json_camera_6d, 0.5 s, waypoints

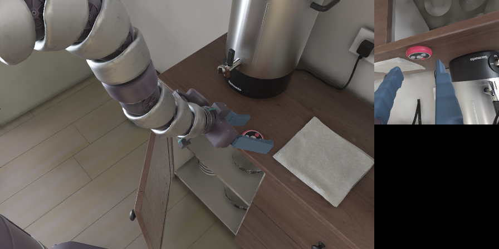R 163 -8 865, 67 1 74, -54 -68 49, 88. Camera 1553, 1 -58 -82
{"arm": {"position": [0.163, -0.008, 0.865], "rotation": [-0.509, 0.730, 0.457, -0.538, -0.683, 0.494], "gripper": 0.088}}

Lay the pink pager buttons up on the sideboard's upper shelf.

{"arm": {"position": [0.172, 0.013, 0.892], "rotation": [-0.516, 0.730, 0.448, -0.544, -0.683, 0.487], "gripper": 0.082}}
